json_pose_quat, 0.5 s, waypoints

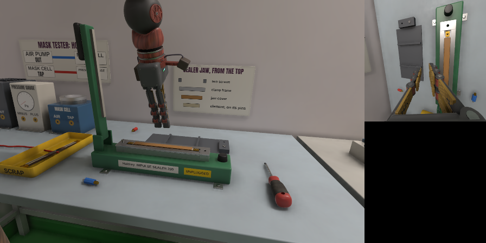R 531 -281 137, 32 -13 -94, -92 19 -34, 22. Base. Camera -34 -313 296, 96 -4 -29, -4 -100 3
{"arm": {"position": [0.531, -0.281, 0.137], "rotation": [0.086, -0.616, 0.768, -0.155], "gripper": 0.022}, "base": [0.000, 0.000, 0.000]}

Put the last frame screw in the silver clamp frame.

{"arm": {"position": [0.572, -0.415, 0.119], "rotation": [0.059, -0.613, 0.766, -0.183]}}
